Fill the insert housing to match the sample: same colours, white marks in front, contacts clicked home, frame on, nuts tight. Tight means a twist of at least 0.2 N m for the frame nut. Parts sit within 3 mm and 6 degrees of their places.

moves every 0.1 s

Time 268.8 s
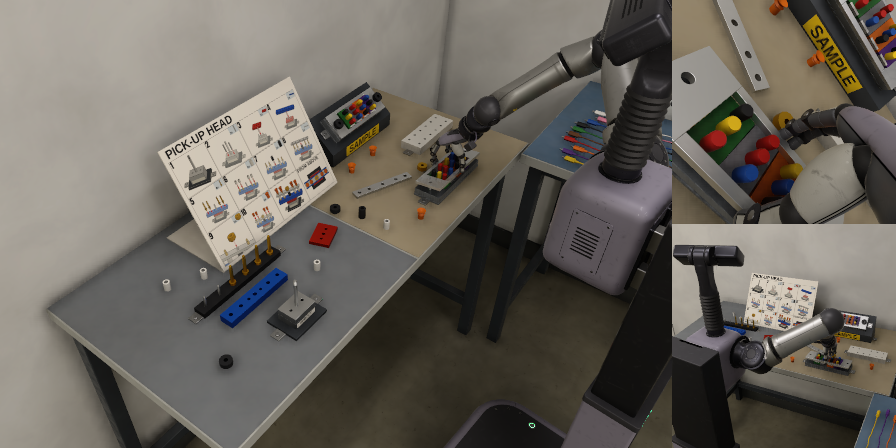C541 R575733582509599496420510560066t513500604i519579605m506579606r492537547e648641558

R502502498505501507500
R501503498505501507500
R500504498504500506500
R500504498
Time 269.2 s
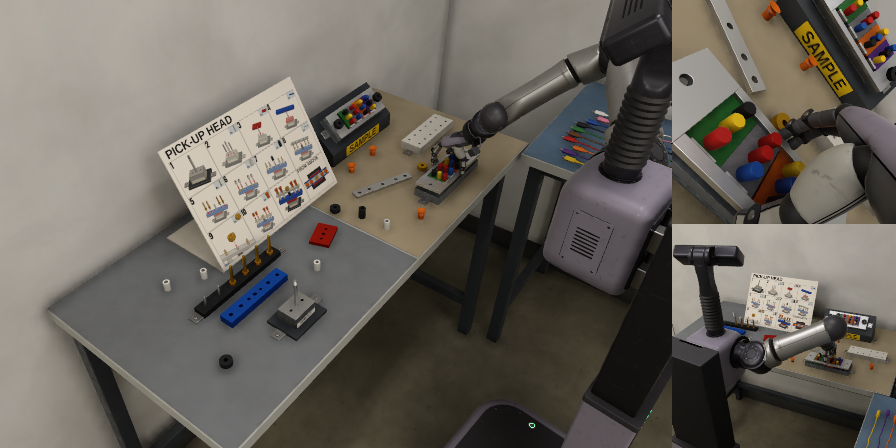C541 R575735582502600501420501560066t513500604i520579605m506579606r492537547e653646559

R500504498t500525499i500486501
R500505499
R500506499
R500504499
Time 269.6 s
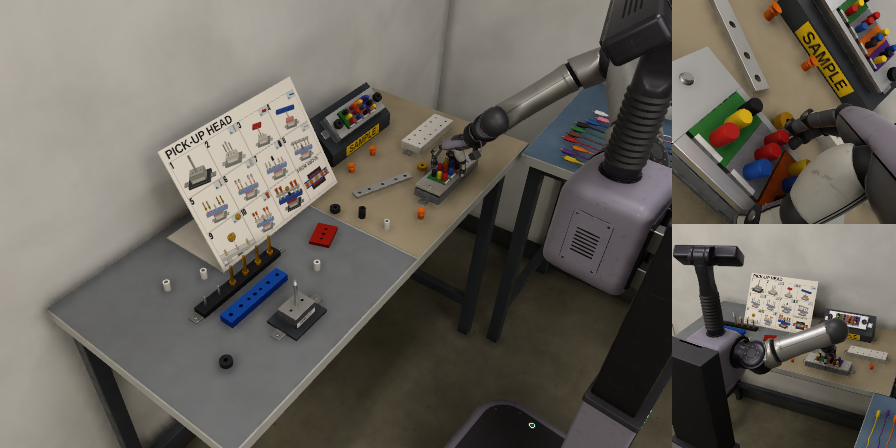C541 R575737582500600502420499560066t512500604i520579605m506579606r492537547e653648560

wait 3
Rt501519500i499490500m500491499
Rt500506500i500497500m500497500
Rt500499500i500501500m500501500
Rt500498500i500502500m500502500
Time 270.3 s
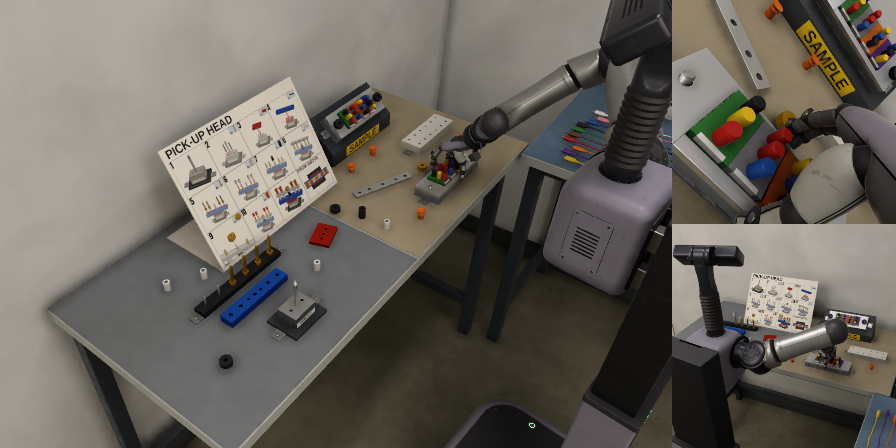C541 R575737582500600502420499560070t512498604i520581605m506581606r492537547e653648560

Rt500497500i500503500m500503500
Rt500496500i500503500m500504500
Rt500493499i500506500m500508500r500499504
Ri500505500m500505500r500497505
Rr500498505
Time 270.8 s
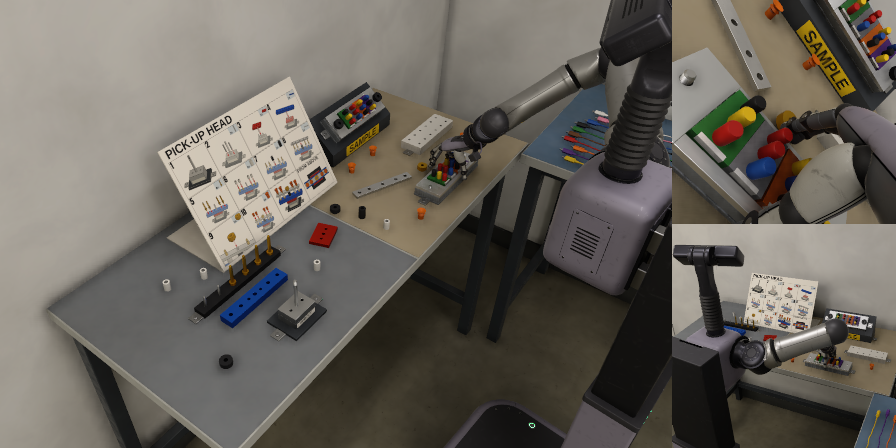C541 R575737582500600502420499560080t512491603i520588605m506588606r492534551e653648560

Rm499501500r500499504
R499490499r500500504
R498475498
R488465494t501513501i499491500m500492499
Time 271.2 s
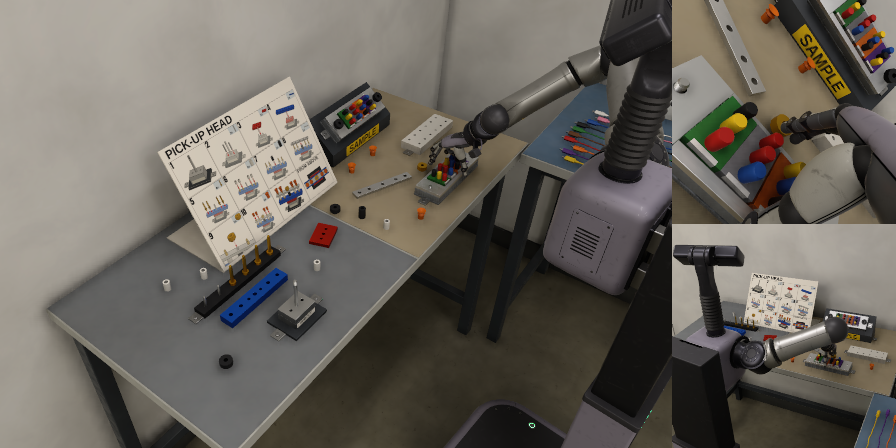C541 R575735582500600502420499560080t512490603i520588605m505589606r492534555e654646559

R472464487t501517501i499487500m500489499
R455472480i500488500m500489500
R443483475500499500500t500513500i500488500m500488500
R436493471500498500500t500507500i500494500m500488500
